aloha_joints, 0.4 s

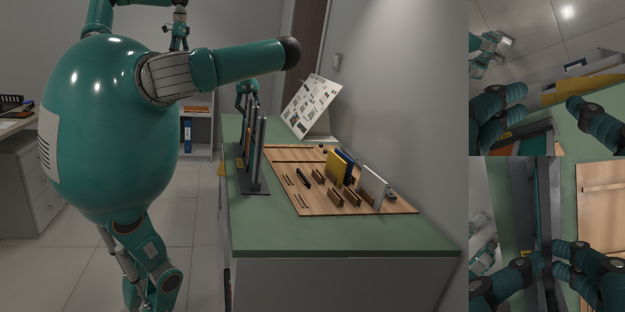R joints 104 42 -82 93 95 -86 111, 482 -64 177, 9 -7 -99, 77 -63 11, 2, tips 0 -9 144, 12 10 146, -12 10 146. L joints 148 82 -117 109 -53 90 72, 379 268 359, 0 1 -100, 89 45 0, 35, tips 0 27 145, 12 -26 147, -12 -26 147. Torso joints 480. Base. Camera -352 -835 482, 65 65 -40, 72 -69 6
[2.584, 1.425, -2.047, 1.895, -0.933, 1.564, 1.260, 0.28, 0.000, 0.027, 0.145, 0.012, -0.026, 0.147, -0.012, -0.026, 0.147, 1.811, 0.742, -1.432, 1.619, 1.657, -1.502, 1.933, 0.02, 0.000, -0.009, 0.144, 0.012, 0.010, 0.146, -0.012, 0.010, 0.146, 0.480, 0.000, 0.000, 0.000]

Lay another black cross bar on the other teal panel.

[2.589, 1.428, -2.045, 1.895, -0.933, 1.567, 1.261, 0.28, 0.000, 0.027, 0.145, 0.012, -0.027, 0.147, -0.012, -0.026, 0.147, 1.795, 0.734, -1.468, 1.627, 1.634, -1.456, 1.945, 0.00, 0.000, 0.019, 0.127, 0.012, -0.015, 0.132, -0.012, -0.016, 0.132, 0.479, 0.000, 0.000, 0.000]
